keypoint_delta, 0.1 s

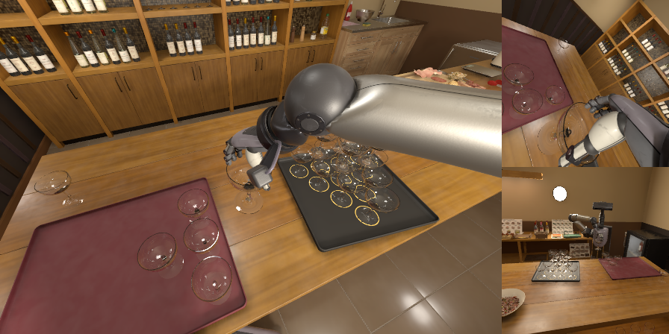R -9 273 246, -1 100 0, -70 0 72, 81, tips 9 -8 104, 18 86 104, 3 88 103, -11 86 101. Base. Camera 1500, 0 72 69, 100 0 0

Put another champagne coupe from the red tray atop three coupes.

R546492528476500498526501504t500513503i500497501m500495501r501496501 B500500500
